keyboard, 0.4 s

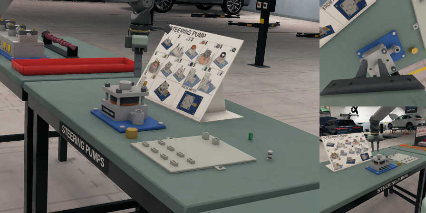R -48 317 1634, 0 100 0, 8 0 -100, 31. Base. Camera 460, 2 25 97, 100 -7 0

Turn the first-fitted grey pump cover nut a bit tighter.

> a8 f3 w13 q41
